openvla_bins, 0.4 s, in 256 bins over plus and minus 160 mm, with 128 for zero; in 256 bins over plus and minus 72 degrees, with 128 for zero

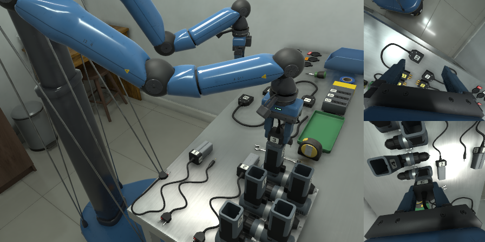R 273 40 812, 10 79 61, -81 -30 51, 43. L 249 -254 1233, 10 79 60, 28 -60 75, 94. Base. Camera 1547, -10 -79 -60

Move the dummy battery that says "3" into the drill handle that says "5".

123 89 98 128 128 128 89 128 128 128 128 128 128 255 128 128 128
